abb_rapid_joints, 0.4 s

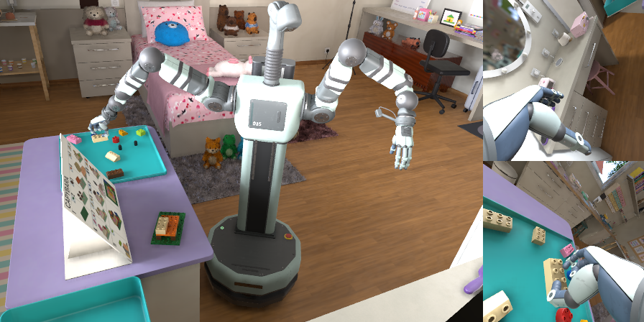R joints 150 46 -81 100 -8 7 27, 98 -734 858, 0 -4 -100, -18 -98 4, 16, tips 14 19 91, 14 59 92, 6 37 55, -8 34 50. L joints 154 3 -86 121 -71 -20 -37, 323 458 1041, 0 0 -100, -100 0 0, 81, tips 13 10 103, 18 -89 104, 3 -90 105, -11 -90 102. Torso joints 662. Base. Camera 1481 18 1688, -84 -7 -53, -12 99 6
T_ROB_R: MoveAbsJ [150.0,45.7,-81.2,100.3,-8.2,6.7,26.9], vmax, fine, tool0;
T_ROB_R: g_MoveTo 15.9;
T_ROB_R: Set_thumb [14.4,19.2,90.7];
T_ROB_R: Set_index [14.4,58.5,92.2];
T_ROB_R: Set_middle [5.7,36.8,54.8];
T_ROB_R: Set_ring [-8.1,34.1,49.9];
T_ROB_L: MoveAbsJ [154.0,3.2,-86.0,121.1,-70.8,-20.1,-36.8], vmax, fine, tool0;
T_ROB_L: g_MoveTo 80.6;
T_ROB_L: Set_thumb [12.6,10.3,103.3];
T_ROB_L: Set_index [17.7,-89.0,104.3];
T_ROB_L: Set_middle [3.3,-89.5,105.3];
T_ROB_L: Set_ring [-10.6,-90.1,102.1];
Set_torso [661.9];
Set_base [0.0,0.0,0.0];

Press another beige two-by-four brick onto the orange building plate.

T_ROB_R: MoveAbsJ [148.1,31.6,-72.2,117.3,-7.0,14.0,24.7], vmax, fine, tool0;
T_ROB_R: g_MoveTo 1.4;
T_ROB_R: Set_thumb [14.4,23.4,89.6];
T_ROB_R: Set_index [15.4,52.4,89.3];
T_ROB_R: Set_middle [5.7,36.7,53.6];
T_ROB_R: Set_ring [-8.1,34.1,48.8];
T_ROB_L: MoveAbsJ [154.0,3.1,-86.1,121.2,-70.8,-20.2,-36.8], vmax, fine, tool0;
Set_base [0.1,0.0,0.0];
